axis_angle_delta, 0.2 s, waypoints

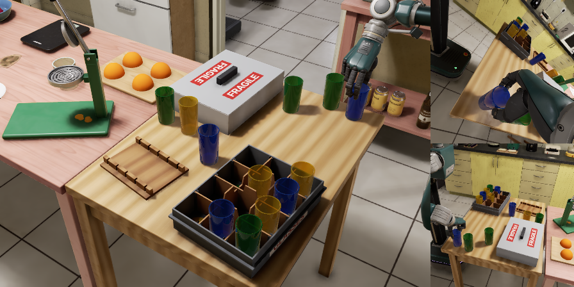R 348 -467 96, 1 -1 -100, 17 99 -1, 51, tips 15 14 124, 23 80 126, 6 78 126, -10 40 66, -22 39 60. Camera 130 726 832, 39 -67 -63, -87 -50 0

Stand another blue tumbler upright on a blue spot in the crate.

rotation: 0.06 0.63 -0.78 0.7; gripper: 3.4; thumb: 0.0 0.6 0.0; index: 0.0 -0.4 0.0; middle: 0.0 -0.4 -0.1; ring: 0.0 0.0 -0.1; little: 0.1 0.0 -0.1
